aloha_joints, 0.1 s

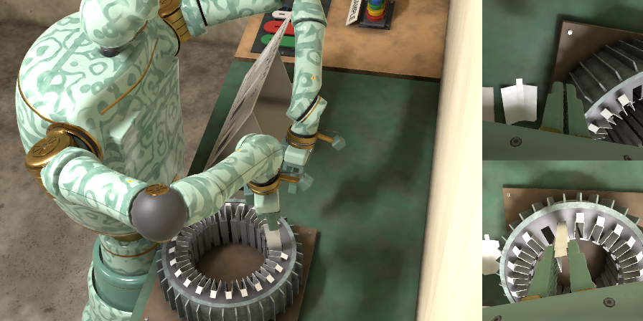R joints 116 25 -114 112 -106 78 -142, 433 -75 187, 9 4 -100, 39 -92 -1, 14. L joints 110 33 -124 111 116 -53 86, 421 91 114, -5 -30 -95, 8 -95 30, 2. Torso joints 342. Base. Camera 824 -1024 1448, -30 63 -72, 93 37 -6
[1.917, 0.568, -2.163, 1.929, 2.026, -0.927, 1.508, 0.02, 2.029, 0.432, -1.992, 1.949, -1.843, 1.366, -2.479, 0.13, 0.342, 0.000, 0.000, 0.000]

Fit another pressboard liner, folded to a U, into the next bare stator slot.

[1.918, 0.567, -2.163, 1.931, 2.025, -0.926, 1.510, 0.05, 2.012, 0.385, -1.995, 1.839, -1.760, 1.417, -2.593, 0.10, 0.342, 0.000, 0.000, 0.000]
